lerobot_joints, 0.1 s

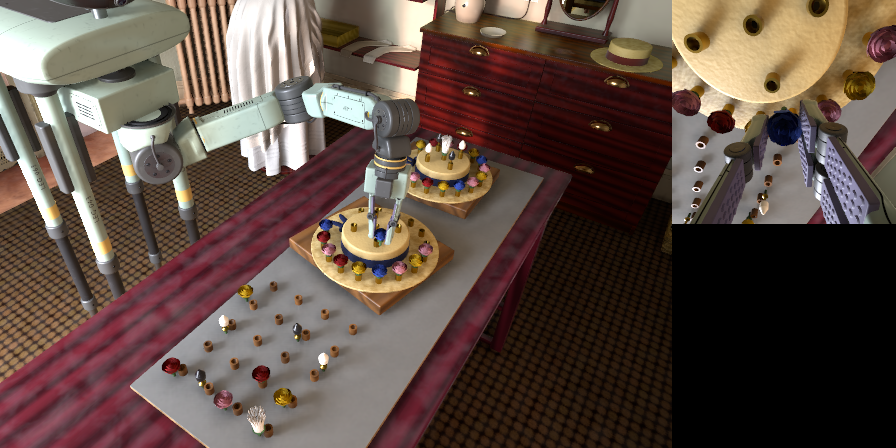R joints -60 102 76 82 -108 -98 45, 772 126 960, 5 -17 -98, 95 31 0, 25. Torso joints 601. Base. Camera 1152 -604 1639, -44 64 -63, 82 57 1
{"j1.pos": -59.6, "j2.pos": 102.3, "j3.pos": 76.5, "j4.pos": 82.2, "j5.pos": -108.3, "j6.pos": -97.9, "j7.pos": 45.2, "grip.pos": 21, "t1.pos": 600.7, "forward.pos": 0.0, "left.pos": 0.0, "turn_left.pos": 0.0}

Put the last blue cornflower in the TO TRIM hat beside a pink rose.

{"j1.pos": -57.9, "j2.pos": 102.7, "j3.pos": 77.7, "j4.pos": 72.4, "j5.pos": -106.6, "j6.pos": -99.4, "j7.pos": 52.5, "grip.pos": 17, "t1.pos": 600.6, "forward.pos": -0.1, "left.pos": -0.1, "turn_left.pos": 0.0}
